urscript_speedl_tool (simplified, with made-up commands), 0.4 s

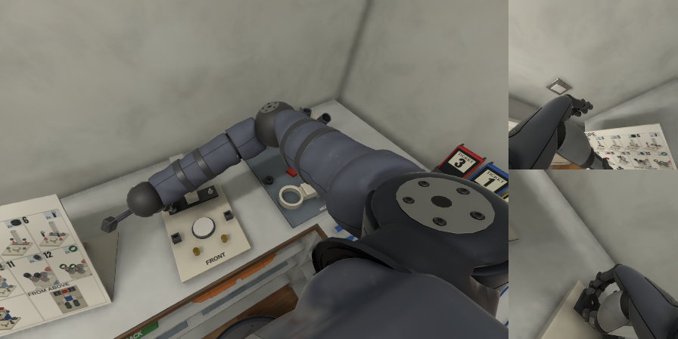R -251 598 359, 20 97 12, -53 1 85, 23, tips 14 28 124, 24 64 125, 7 67 125, -10 43 56, -22 42 51. L -475 202 176, 0 100 0, 65 0 -76, 96, tips 15 12 123, 21 -106 124, 4 -106 125, -13 -107 122, -28 -104 102. Base. Head -40 50. Camera 645, 0 77 64, 100 0 0

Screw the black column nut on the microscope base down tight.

right: speedl(in_tool([0.000, 0.000, 0.000, 0.00, 0.00, 0.00]), a=5)
right: rq_move(172)
right: set_thumb([-0.008, -0.048, 0.011])
right: set_index([0.003, 0.028, 0.006])
right: set_middle([0.002, 0.030, 0.008])
right: set_ring([0.000, 0.000, 0.000])
right: set_little([0.000, 0.000, 0.000])
left: speedl(in_tool([0.000, 0.000, 0.000, 0.00, 0.00, 0.00]), a=5)
left: rq_move(0)
left: set_thumb([0.000, 0.000, 0.000])
left: set_index([0.000, 0.000, 0.000])
left: set_middle([0.000, 0.000, 0.000])
left: set_ring([0.000, 0.000, 0.000])
left: set_little([0.000, 0.000, 0.000])
set_base([0.000, 0.000, 0.000])
set_head([0.00, 0.00])
